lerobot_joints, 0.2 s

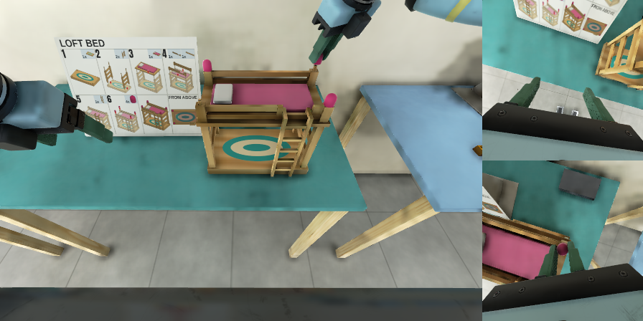R joints 135 28 -92 66 -83 81 9, 681 -185 286, 29 16 -94, 49 -87 1, 20. L joints 126 66 -71 136 -95 98 72, 430 277 267, 42 3 -91, 7 -100 0, 84. Torso joints 371. Base. Head 0 53. Camera 201 0 505, 60 0 -80, 0 -100 0
{"right_j1.pos": 135.2, "right_j2.pos": 28.2, "right_j3.pos": -92.5, "right_j4.pos": 66.3, "right_j5.pos": -82.7, "right_j6.pos": 81.2, "right_j7.pos": 9.0, "right_grip.pos": 18, "left_j1.pos": 125.7, "left_j2.pos": 65.9, "left_j3.pos": -71.5, "left_j4.pos": 136.3, "left_j5.pos": -95.1, "left_j6.pos": 98.0, "left_j7.pos": 72.4, "left_grip.pos": 76, "t1.pos": 371.5, "forward.pos": 0.0, "left.pos": 0.0, "turn_left.pos": 0.0, "pan.pos": 0.1, "tilt.pos": 53.0}

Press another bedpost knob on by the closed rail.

{"right_j1.pos": 134.5, "right_j2.pos": 28.7, "right_j3.pos": -92.7, "right_j4.pos": 67.1, "right_j5.pos": -83.1, "right_j6.pos": 80.3, "right_j7.pos": 9.3, "right_grip.pos": 0, "left_j1.pos": 125.7, "left_j2.pos": 65.9, "left_j3.pos": -71.5, "left_j4.pos": 136.3, "left_j5.pos": -95.1, "left_j6.pos": 98.0, "left_j7.pos": 72.4, "left_grip.pos": 76, "t1.pos": 371.5, "forward.pos": 0.0, "left.pos": 0.0, "turn_left.pos": 0.0, "pan.pos": 0.2, "tilt.pos": 52.9}
